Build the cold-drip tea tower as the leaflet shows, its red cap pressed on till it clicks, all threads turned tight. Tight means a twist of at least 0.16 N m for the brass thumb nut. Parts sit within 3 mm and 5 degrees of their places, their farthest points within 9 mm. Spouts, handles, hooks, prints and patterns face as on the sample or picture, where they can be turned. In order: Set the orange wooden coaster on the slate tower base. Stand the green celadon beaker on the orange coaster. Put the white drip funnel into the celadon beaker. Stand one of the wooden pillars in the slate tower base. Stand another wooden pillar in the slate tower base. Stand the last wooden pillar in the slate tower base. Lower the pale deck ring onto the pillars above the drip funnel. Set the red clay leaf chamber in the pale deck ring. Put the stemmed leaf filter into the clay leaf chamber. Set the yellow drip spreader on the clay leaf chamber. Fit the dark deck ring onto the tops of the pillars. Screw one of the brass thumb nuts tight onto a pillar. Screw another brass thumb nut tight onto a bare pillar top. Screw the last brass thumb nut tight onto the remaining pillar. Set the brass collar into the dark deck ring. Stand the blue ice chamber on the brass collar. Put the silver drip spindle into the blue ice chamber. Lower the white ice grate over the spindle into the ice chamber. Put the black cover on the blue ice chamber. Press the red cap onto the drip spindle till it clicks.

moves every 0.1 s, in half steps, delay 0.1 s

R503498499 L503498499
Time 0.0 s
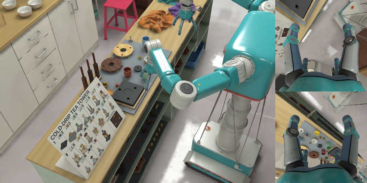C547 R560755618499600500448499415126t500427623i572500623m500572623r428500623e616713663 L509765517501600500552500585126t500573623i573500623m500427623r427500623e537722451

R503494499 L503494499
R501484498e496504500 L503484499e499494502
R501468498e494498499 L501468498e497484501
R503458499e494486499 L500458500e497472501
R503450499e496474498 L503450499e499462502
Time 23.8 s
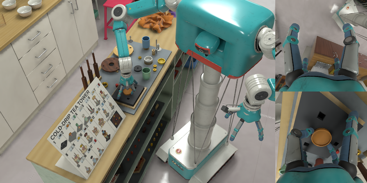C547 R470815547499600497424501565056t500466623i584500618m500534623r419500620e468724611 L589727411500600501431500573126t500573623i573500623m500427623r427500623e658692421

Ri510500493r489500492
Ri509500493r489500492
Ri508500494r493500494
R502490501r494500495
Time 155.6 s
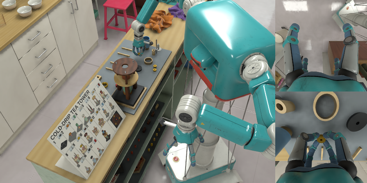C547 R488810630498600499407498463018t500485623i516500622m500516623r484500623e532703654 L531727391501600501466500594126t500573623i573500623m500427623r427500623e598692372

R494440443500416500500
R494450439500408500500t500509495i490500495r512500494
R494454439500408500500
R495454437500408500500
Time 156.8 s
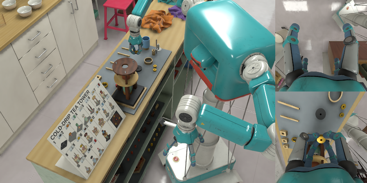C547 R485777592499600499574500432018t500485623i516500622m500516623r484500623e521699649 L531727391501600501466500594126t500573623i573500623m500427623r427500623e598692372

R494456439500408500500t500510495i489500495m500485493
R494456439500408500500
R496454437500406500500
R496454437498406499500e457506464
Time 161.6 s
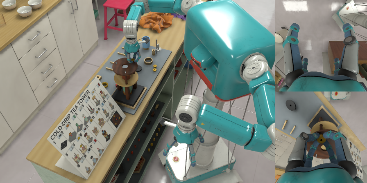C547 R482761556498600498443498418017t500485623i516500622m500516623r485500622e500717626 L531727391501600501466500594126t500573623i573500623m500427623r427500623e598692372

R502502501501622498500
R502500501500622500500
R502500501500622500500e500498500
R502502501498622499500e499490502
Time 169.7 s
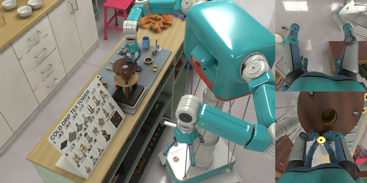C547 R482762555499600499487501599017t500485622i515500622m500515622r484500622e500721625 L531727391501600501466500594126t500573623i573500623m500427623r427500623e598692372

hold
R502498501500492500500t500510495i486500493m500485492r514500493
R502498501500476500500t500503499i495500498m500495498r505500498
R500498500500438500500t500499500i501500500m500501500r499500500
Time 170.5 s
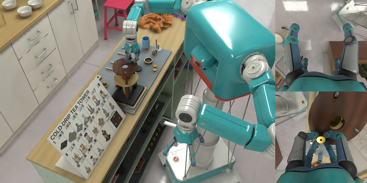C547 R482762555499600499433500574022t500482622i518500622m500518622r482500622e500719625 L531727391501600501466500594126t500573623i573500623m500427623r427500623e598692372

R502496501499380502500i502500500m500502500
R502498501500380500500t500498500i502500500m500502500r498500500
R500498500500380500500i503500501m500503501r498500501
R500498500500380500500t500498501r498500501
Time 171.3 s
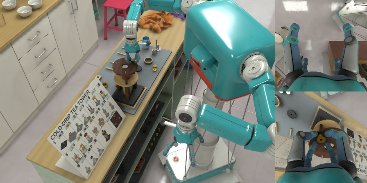C547 R482761555499600499440498420031t500478623i522500623m500522623r478500623e499713626 L531727391501600501466500594126t500573623i573500623m500427623r427500623e598692372

R500498500500380500500
R502496501500380500500
R502496501502380501500
R502498501501380503500
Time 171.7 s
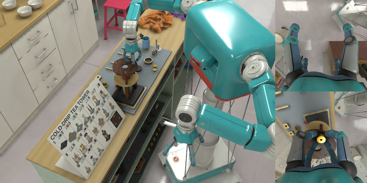C547 R482761555499600499524499403031t500477623i522500623m500522623r478500623e499711626 L531727391501600501466500594126t500573623i573500623m500427623r427500623e598692372

R502498501499378502500
R502498501500380500500
R502498501500380500500
R502496501500380500500
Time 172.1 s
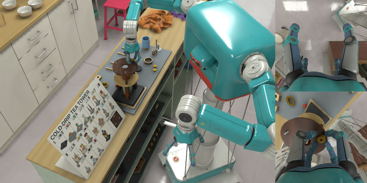C547 R482762555499600499590500457031t500477623i522500623m500522623r478500623e498709626 L531727391501600501466500594126t500573623i573500623m500427623r427500623e598692372

R502496501500380500500
R500498500502380501500
R500498500501380503500
R502498501499382502500
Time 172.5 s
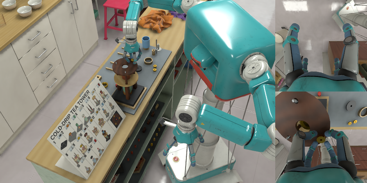C547 R482762555499600499590501543031t500477623i522500623m500522623r478500623e498707626 L531727391501600501466500594126t500573623i573500623m500427623r427500623e598692372

R501498503500388500500
R501498503500428500500
hold
R503496499500496500500
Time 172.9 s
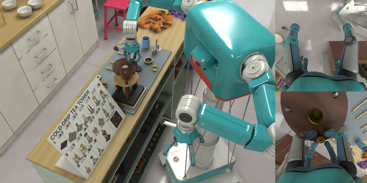C547 R481762556499600499538501592031t500477623i522500623m500522623r478500623e498706626 L531727391501600501466500594126t500573623i573500623m500427623r427500623e598692372

hold
Rt500504500i496500500m500496500r504500500
Rt500505500i495500500m500495500r505500500
Rt500505500i495500500m500495500r505500500
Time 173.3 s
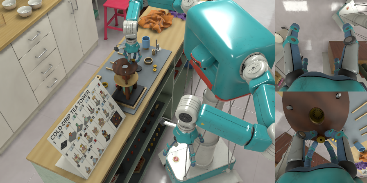C547 R482761555499600499537501593030t500478623i522500623m500522623r478500623e498706626 L531727391501600501466500594126t500573623i573500623m500427623r427500623e598692372

Rt500503499i496500498m500496498r504500498
Rt500510495i485500492m500485492r515500492
Rt500512494i483500491m500483491r517500491
R500498500500508500500t500510495i485500493m500485493r516500493
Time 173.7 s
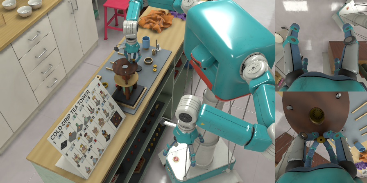C547 R482762555499600499537501593020t500483622i516500622m500516622r483500622e498706626 L531727391501600501466500594126t500573623i573500623m500427623r427500623e598692372

R500496500500550500500t500511494i483500491m500483491r518500491
R502496501500594500500t500512494m500482491e499498497
R502496501500616500500i482500491r518500490
R502496501500622500500
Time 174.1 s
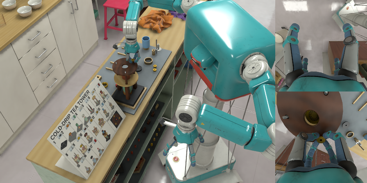C547 R482762555499600499566501575018t500484622i515500622m500515622r484500622e498706626 L531727391501600501466500594126t500573623i573500623m500427623r427500623e598692372

R502496501500622500500
R502498501500622500500
R502498501500622500500
R502496501500622500500
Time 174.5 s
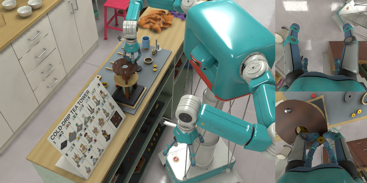C547 R482762555499600499600501495017t500484622i515500622m500515622r484500622e498708626 L531727391501600501466500594126t500573623i573500623m500427623r427500623e598692372

R502498501500622500500
R500498500500622500500
R503496499498620499500t500511495i483500491m500483491r517500491
R503498499498622499500
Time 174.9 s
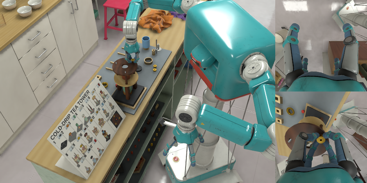C547 R482762555499600499559500419017t500484622i515500622m500515622r484500622e498710626 L531727391501600501466500594126t500573623i573500623m500427623r427500623e598692372

R502498501500622500500
R502498501500622500500
R502498501500620500500t500510495i484500492m500484492r516500492
R502498501500620500500i485500492m500485492
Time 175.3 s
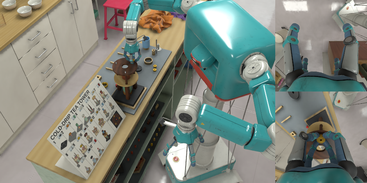C547 R482762555499600499474499403018t500484622i515500622m500515622r484500622e499712626 L531727391501600501466500594126t500573623i573500623m500427623r427500623e598692372

R502498501500622500500t500509495r515500492e500504500
R502498501498622499500i486500493m500486493r515500493
R502498501498622499500
R502498501500622500500
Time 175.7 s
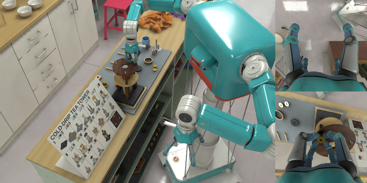C547 R482762555499600499409498459018t500484622i515500622m500515622r484500622e499714626 L531727391501600501466500594126t500573623i573500623m500427623r427500623e598692372

R502498501500622500500i485500492m500485492r516500492
R500498500500622500500
R502498501498622499500
R502498501498622499500
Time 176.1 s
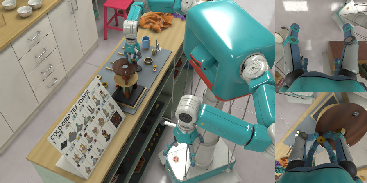C547 R482762555499600499411499545018t500484622i515500622m500515622r484500622e500717626 L531727391501600501466500594126t500573623i573500623m500427623r427500623e598692372

R502498501500622500500
R502498501500614500500
R503498499500572500500
R502498501500528500500
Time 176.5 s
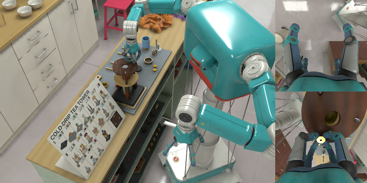C547 R482762555499600499477501597018t500484622i515500622m500515622r484500622e500720625 L531727391501600501466500594126t500573623i573500623m500427623r427500623e598692372

hold
hold
R500498500500492500500t500507497i488500494m500488495r513500494
R500498500500478500500t500503499i496500498m500496498r504500498
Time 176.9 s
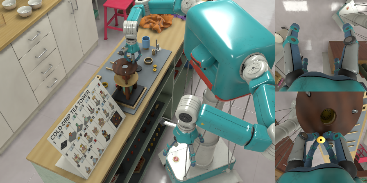C547 R482762555499600499489501599018t500484622i515500622m500515622r484500622e500721625 L531727391501600501466500594126t500573623i573500623m500427623r427500623e598692372

R502498501500440500500t500499500i501500500m500501500r499500500
R502496501500402500500t500498500i502500500m500502500r498500500
R502496501500384500500t500497500i503500500m500503500r497500500
R502498501500380500500t500497500i503500500m500503500r497500500
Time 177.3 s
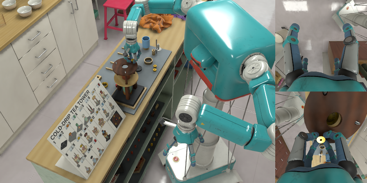C547 R482762555499600499450500587021t500482623i517500623m500517623r482500623e500719625 L531727391501600501466500594126t500573623i573500623m500427623r427500623e598692372

R502496501499380502500
R502496501499380502500i503500500m500502500r498500500
R501498498500380500500t500498500m500502500r498500500
R500498500502380501500i502500500m500502500r498500500
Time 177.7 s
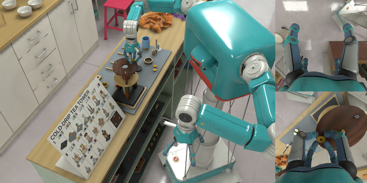C547 R482761555499600499401499517027t500480623i520500623m500520623r480500623e500716626 L531727391501600501466500594126t500573623i573500623m500427623r427500623e598692372

R502498501502380501500
R502496501500380500500m500502500
R502496501500380500500i501500500
R502498501500380500500
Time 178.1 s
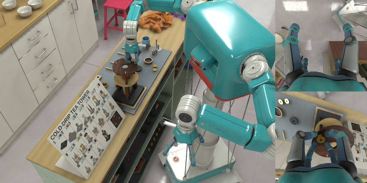C547 R482762555499600499424499435030t500478623i522500623m500522623r478500623e499714626 L531727391501600501466500594126t500573623i573500623m500427623r427500623e598692372

R502498501500380500500
R500498500500380500500
R500496500499380502500
R502496501499380502500
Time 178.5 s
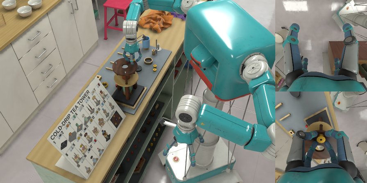C547 R482762555499600499513499401031t500478623i522500623m500523623r478500623e499711626 L531727391501600501466500594126t500573623i573500623m500427623r427500623e598692372

R502498501502378501500
R502498501502380501500
R502498501500380500500
R502498501500380500500
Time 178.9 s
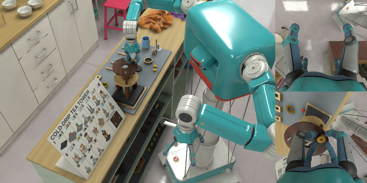C547 R482762555499600499579500438031t500478623i522500623m500523623r478500623e498710626 L531727391501600501466500594126t500573623i573500623m500427623r427500623e598692372

R502498501499380502500
R502496501499380502500
R502496501500380500500
R500498500502380501500
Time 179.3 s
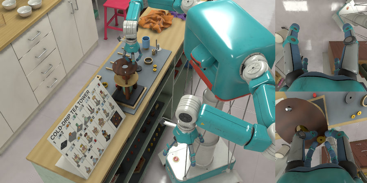C547 R482762555499600499598501521031t500478623i522500623m500523623r478500623e498708626 L531727391501600501466500594126t500573623i573500623m500427623r427500623e598692372

R500498500501380503500
R502498501500388500500
R502498501500430500500
R502496501500474500500
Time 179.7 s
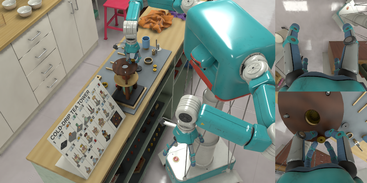C547 R482762555499600499547501588031t500478623i522500623m500523623r478500623e498706626 L531727391501600501466500594126t500573623i573500623m500427623r427500623e598692372

R502496501
hold
Rt500503500i497500500m500497500r503500500
Rt500504500i496500500m500496500r504500500
Rr504500500
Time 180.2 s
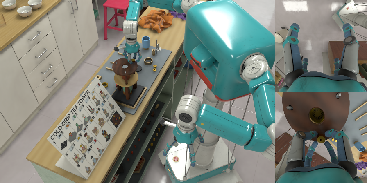C547 R482761555499600499537501593031t500478623i522500623m500522623r478500623e498706626 L531727391501600501466500594126t500573623i573500623m500427623r427500623e598692372

Rt500504500i496500500m500496500r504500500
Rt500504500i496500500m500496500r504500500
Ri496500500m500496500r504500500
Rt500503499i495500498m500495498r506500498
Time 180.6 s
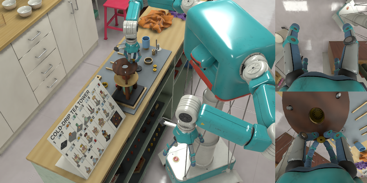C547 R482762555499600499537501593022t500483623i518500623m500518623r482500623e498706626 L531727391501600501466500594126t500573623i573500623m500427623r427500623e598692372

Rt500512493i482500490m500481490r519500489
R500498500500508500500t500520487i472500480m500472480r529500479
R500498500500548500500t500518489i474500483m500474483r527500482e499494502
R502498501500594500500i475500484m500475484r525500484
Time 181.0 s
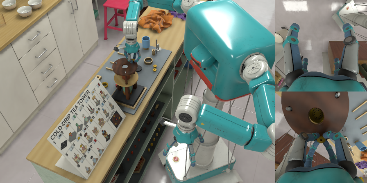C547 R482762555499600499550501587017t500485622i515500622m500515622r485500622e498706626 L531727391501600501466500594126t500573623i573500623m500427623r427500623e598692372

R502498501500616500500t500518489i475500483m500475483r526500482
R502498501500620500500i474500483m500474483r527500482
R502498501500622500500
R502498501500622500500
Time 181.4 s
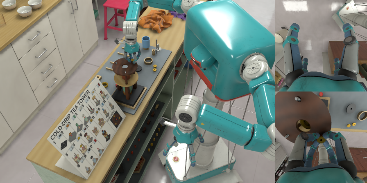C547 R482762555499600499598501518017t500485622i515500622m500515622r485500622e498707626 L531727391501600501466500594126t500573623i573500623m500427623r427500623e598692372

R502498501500622500500
R502498501500622500500t500519488i473500482m500473482r528500481
R502498501500622500500
R502498501498622499500
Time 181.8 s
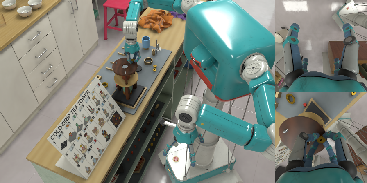C547 R482762555499600499582500443017t500485622i515500622m500515622r485500622e498709626 L531727391501600501466500594126t500573623i573500623m500427623r427500623e598692372

R500498500498620499500
R502498501500620500500
R502498501500622500500
R502498501500622500500
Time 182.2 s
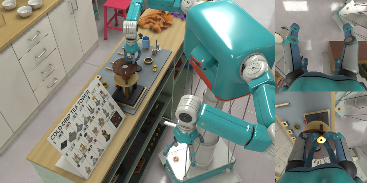C547 R482762555499600499508499400017t500485622i515500622m500515622r485500622e499711626 L531727391501600501466500594126t500573623i573500623m500427623r427500623e598692372

R500498500500622500500
R500498500500622500500
R502498501498620499500
R502498501498620499500
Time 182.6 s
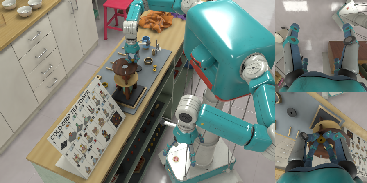C547 R481762555499600499427498431017t500485622i515500622m500515622r485500622e499713626 L531727391501600501466500594126t500573623i573500623m500427623r427500623e598692372

R502498501500622500500
R502498501500622500500
R502498501498622499500e503508499
R502498501498622499500
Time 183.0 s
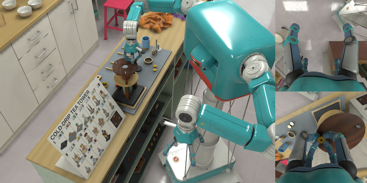C547 R482762555499600499401499513017t500486622i515500622m500515622r485500622e499716626 L531727391501600501466500594126t500573623i573500623m500427623r427500623e598692372

R502498501500622500500
R502498501500622500500
R500498500500622500500
R502498501500612500500
